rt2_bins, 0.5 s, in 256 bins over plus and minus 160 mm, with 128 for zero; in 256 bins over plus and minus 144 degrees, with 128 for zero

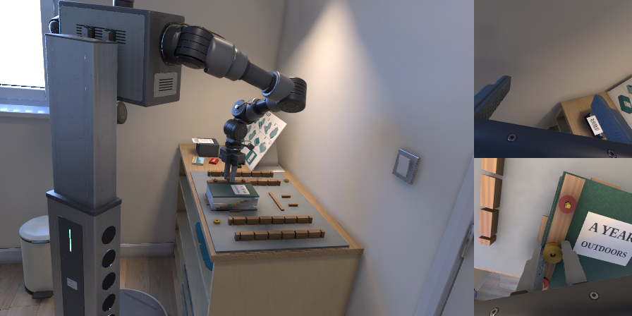R 370 -286 92, 0 0 -100, -36 -93 0, 24. L 584 342 434, 85 20 -49, 24 -97 2, 110. Base. Camera -857 -837 652, 87 37 -33, 43 -89 12

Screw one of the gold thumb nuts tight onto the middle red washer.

0 128 128 128 128 128 72 255 128 128 128 128 128 128 0 128 128 128
